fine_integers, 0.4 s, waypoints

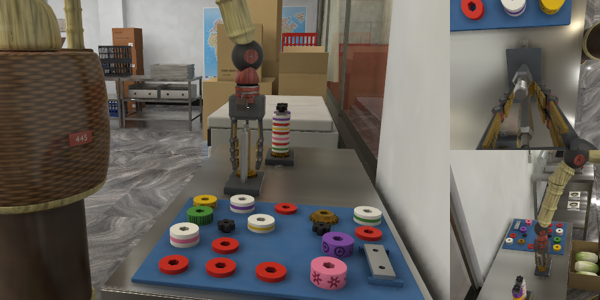R 430 356 61, 0 1 -100, -93 -37 -1, 47. Base. Camera 935 -570 361, -51 82 -25, 85 53 0
42985,35596,6102,-25915,17631,2,4659,0,0,0

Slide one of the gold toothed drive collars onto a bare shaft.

43009,35628,9296,-25956,17653,43,4661,2,-6,-1
